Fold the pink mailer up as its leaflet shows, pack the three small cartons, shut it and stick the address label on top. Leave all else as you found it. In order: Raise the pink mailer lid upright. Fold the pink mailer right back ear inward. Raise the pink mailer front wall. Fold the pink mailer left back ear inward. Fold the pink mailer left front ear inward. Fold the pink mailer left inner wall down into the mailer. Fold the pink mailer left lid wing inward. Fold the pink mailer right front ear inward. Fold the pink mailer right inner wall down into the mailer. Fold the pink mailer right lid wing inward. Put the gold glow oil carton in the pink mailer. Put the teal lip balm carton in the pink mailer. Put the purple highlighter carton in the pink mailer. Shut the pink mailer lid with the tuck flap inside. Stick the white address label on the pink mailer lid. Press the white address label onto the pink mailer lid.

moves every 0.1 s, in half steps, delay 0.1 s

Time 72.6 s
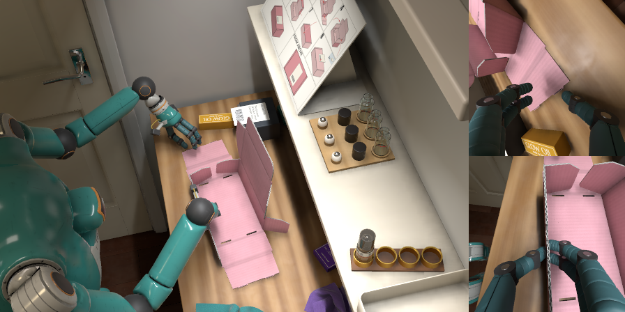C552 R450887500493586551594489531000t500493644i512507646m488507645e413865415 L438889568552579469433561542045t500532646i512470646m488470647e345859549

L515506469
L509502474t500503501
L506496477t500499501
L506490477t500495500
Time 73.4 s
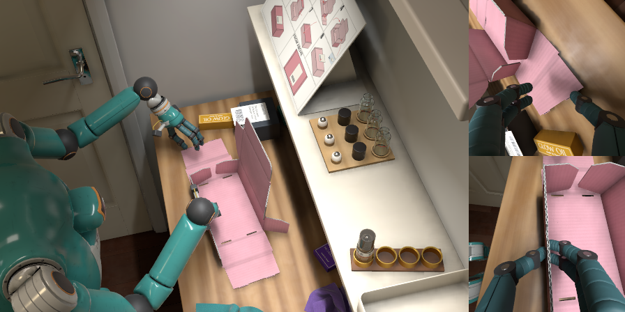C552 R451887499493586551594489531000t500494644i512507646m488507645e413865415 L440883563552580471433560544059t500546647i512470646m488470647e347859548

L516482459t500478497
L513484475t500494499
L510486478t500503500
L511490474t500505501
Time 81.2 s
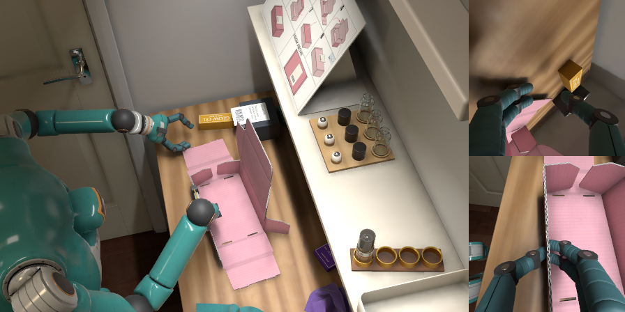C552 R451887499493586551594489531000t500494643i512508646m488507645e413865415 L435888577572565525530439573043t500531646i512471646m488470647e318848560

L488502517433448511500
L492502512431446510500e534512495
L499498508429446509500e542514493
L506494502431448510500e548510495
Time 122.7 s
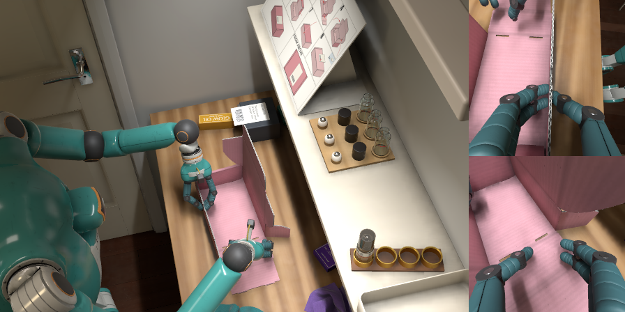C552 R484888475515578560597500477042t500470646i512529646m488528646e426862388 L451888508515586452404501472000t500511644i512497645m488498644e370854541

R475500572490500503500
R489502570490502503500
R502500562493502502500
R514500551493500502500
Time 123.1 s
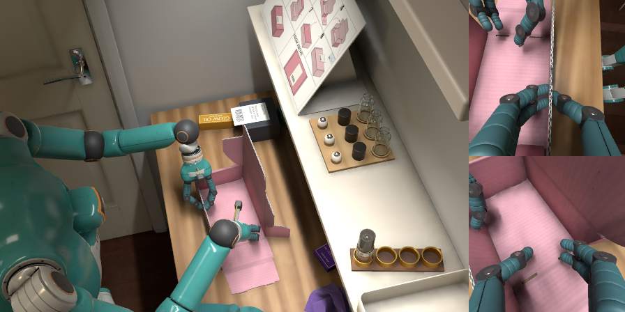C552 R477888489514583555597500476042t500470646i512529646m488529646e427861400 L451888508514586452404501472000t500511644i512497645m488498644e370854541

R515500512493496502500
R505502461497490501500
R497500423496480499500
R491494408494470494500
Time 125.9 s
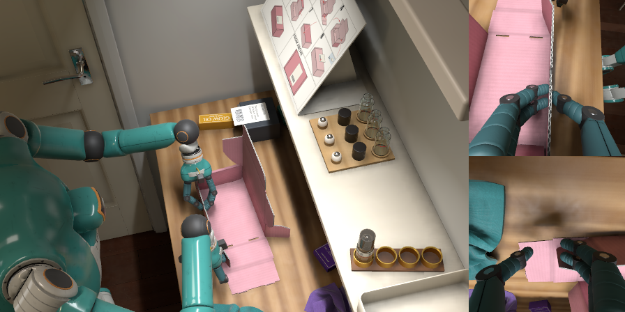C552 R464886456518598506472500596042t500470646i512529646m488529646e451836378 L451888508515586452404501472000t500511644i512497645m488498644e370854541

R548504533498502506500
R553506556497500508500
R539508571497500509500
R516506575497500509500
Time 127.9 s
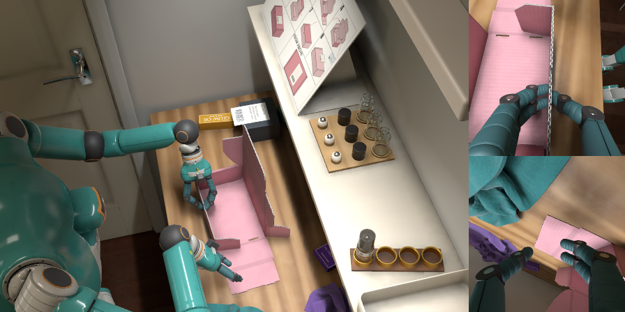C552 R470879448555583508439534571042t500470646i512529646m488529646e454827370 L451887508514586452404500472000t500511644i512497645m488497644e370854541

R462542470480448455500 L500446500489500496500
R491538484486462468500 L499446502489500496500
R537522504 L500454500491500497500i500519489m500514492
R570512518 L502472501492500499500
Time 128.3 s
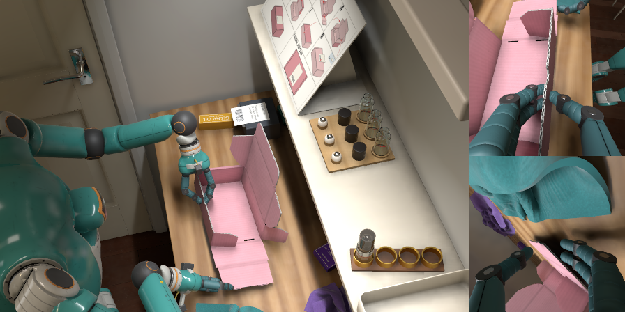C552 R464886442573565521433562542042t500470646i512529646m488529646e450829363 L451878508516583447404500472000t500510644i512496646m488497645e371853543

R576512518 L500492500
R552508514 L500520500502500501500
R520504509 L498548499508500501500
R500502506 L498568499513500505500
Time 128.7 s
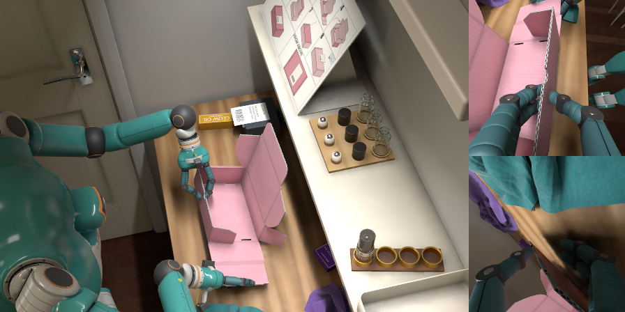C552 R478888446574564521434563541042t500470646i512529646m488529646e453825365 L451875508516582445404500472000t500510644i512495646m488497645e371853543

R497500508 L498572499513500505500
R497500508 L498558499509500503500
R497500509m500499500e504498512 L498542499
R495488513513512505500 L497530501
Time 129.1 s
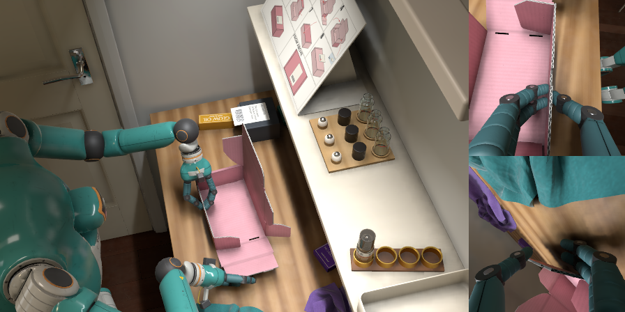C552 R478887447574564521434563541043t500469646i512529646m488530646e453826366 L451887508515586452404500472000t500511644i512497645m488497644e370854541

R492474518530528512500 L495528502t500479489i500517492
R490466524543540517500
R490460528547544518500
R486464533547544518500
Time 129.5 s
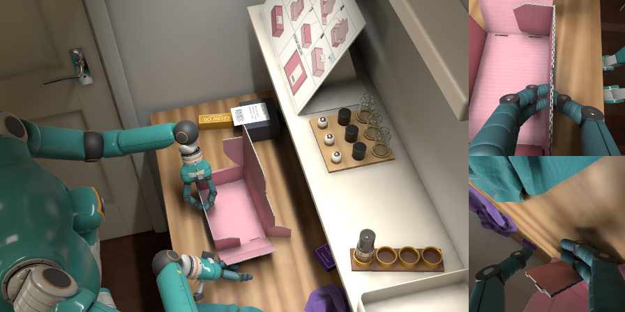C552 R476883451573565521438549562043t500469646i512529646m488530646e452828368 L451888508515586452404501472000t500511644i512497645m488497644e370854541

R484468541547544518500
R481476549545544518500
R480480552545544518500
R487488538532532511500
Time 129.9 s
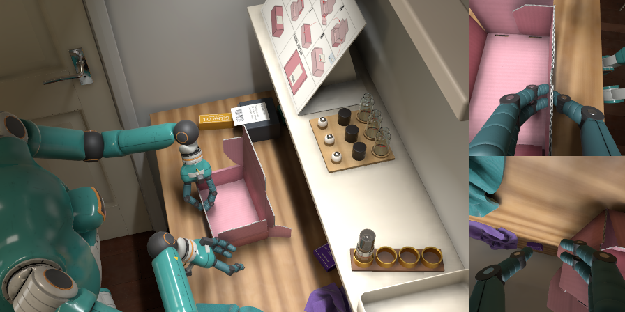C552 R472876459570568520459516590042t500469646i512529646m488529646e449836374 L451888508515586452404501472000t500511644i512497645m488497644e370854541

R496494518513514505500
hold
R502500501500500500500
R502500501
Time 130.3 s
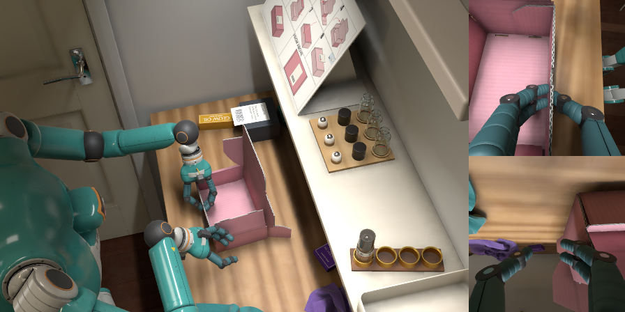C552 R470874463569570520472500596042t500469646i512529646m488529646e447841379 L451888508515586452404501472000t500511644i512497645m488497644e370854541

R499496521m500501501
R496488547
R496484562e511496565
R499480563i500503501
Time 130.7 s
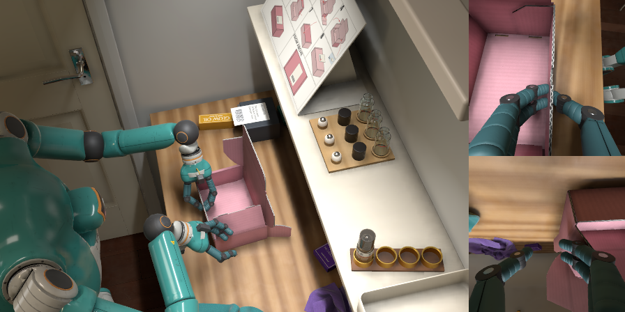C552 R469872469569569520472500596041t500469646i512525646m488530647e448842384 L451888508515586452404501472000t500511644i512497645m488497644e370854541

R504488561i500506501m500500499
R513498555i500507501
R521516543i500507501
R529534533i500508502
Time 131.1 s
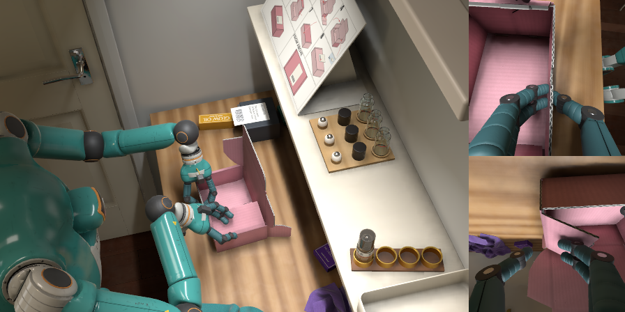C552 R470871481569569520472500596041t500469646i512525646m488529647e449840396 L451888508515586452404501472000t500511644i512497645m488497644e370854541

R535546522499500502500i500508502
R538548513
R539548503498500506500i500505501
R542548495497500509500t500502500i500501500m500499500
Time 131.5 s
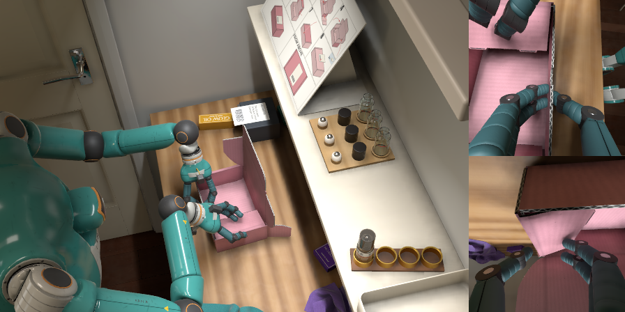C552 R477880485568570520472500596045t500469646i512533647m488530646e448842399 L451888508515586452404501472000t500511644i512497645m488497644e370854541

R536540493497500509500t500503499i500497499m500498500
R523532493497500508500t500506498i500492498m500496499
R514526496498500506500i500492499
R511522498498500506500t500504499i500493499
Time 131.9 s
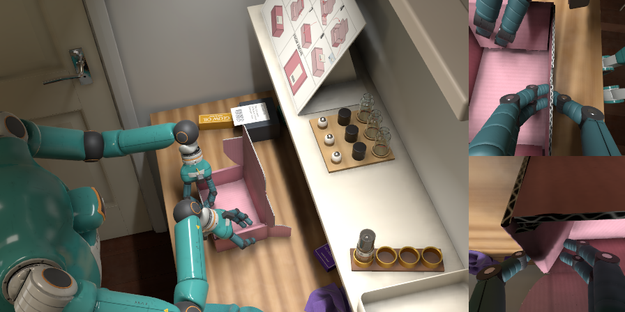C552 R483887484563575519472500596039t500473645i512532646m488527646e448842398 L451888508515586452404501472000t500511644i512497645m488497644e370854541

R509520499498500506500t500503500m500498500
R508516501t500503500i500494500m500497500
R504512506499500504500t500504500i500494500m500496500
R501508509498500506500t500505499i500493499m500496499
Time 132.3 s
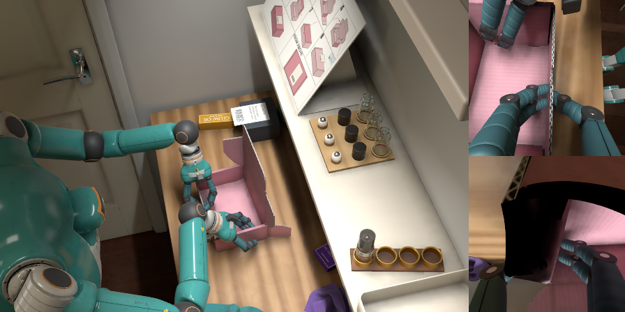C552 R484891484561577518472500596032t500477644i512528646m488524646e447842398 L451888508515586452404501472000t500511644i512497645m488497644e370854541

R502506507t500506499i500492499m500495499
Rt500506499i500492499m500495499
Rt500506499i500492499m500494500
Rt500507498i500491498m500494499
Rt500508498i500490498m500494499
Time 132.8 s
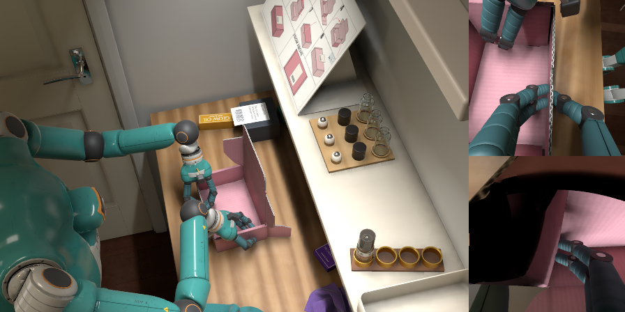C552 R484891485559579517472500596022t500482644i512524646m488519645e447842400 L451888508515586452404501472000t500511644i512497645m488497644e370854541

R505504498t500509497i500489498m500493499
R506504494t500510496i500488497m500493498
R507504492t500511496m500492498
R509506493t500512496i500487497m500491497
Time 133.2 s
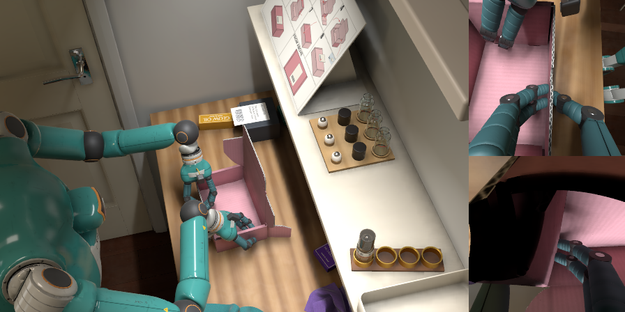C552 R484891484559579518472499596020t500483644i512523646m488518646e447842399 L451888508515586452404501472000t500511644i512497645m488497644e370854541

R510504491i500486497m500490497
Rt500512495i500485496m500489496
R509498493t500512495i500483495m500488496
R509492493t500513494i500482494m500487495
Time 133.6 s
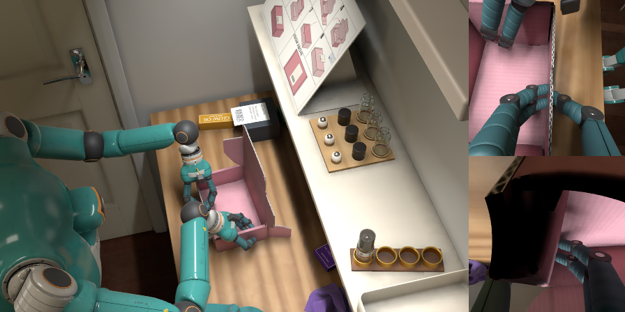C552 R484891484559579519472499596019t500485644i512524646m488519646e447842398 L451888508515586452404501472000t500511644i512497645m488497644e370854541

R508492494
R508494494t500514494i500481494m500485495
hold
R510498495t500515493i500480494m500484495
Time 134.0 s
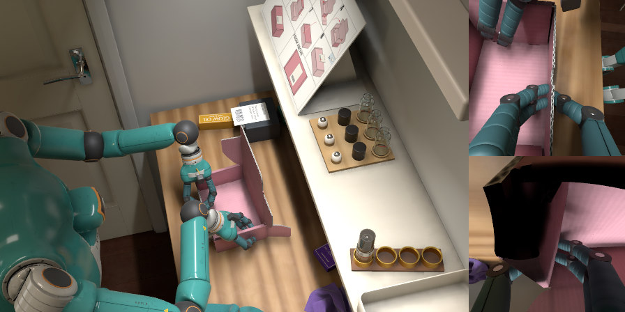C552 R484890484559579518472499596018t500485644i512523646m488519645e448842398 L451888508515586452404501472000t500511644i512497645m488497644e370855541

Rt500516492i500480493m500484494
hold
Rt500518491i500480493m500483494
hold
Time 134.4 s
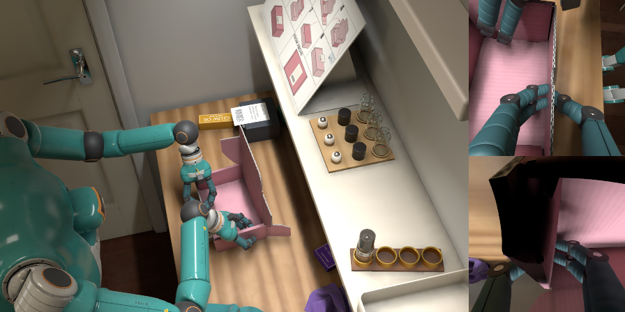C552 R484890483559579518472499596012t500487643i512519645m488516644e448842398 L451888508515586452404501472000t500511644i512498645m488497644e370855541

R507502498503500484500t500512495i500488496m500489497
R506508500509500461500t500506498i500496499m500494499
R502512501512500460500t500505499i500498500m500495499
R502512501507500475500t500503500i500499501
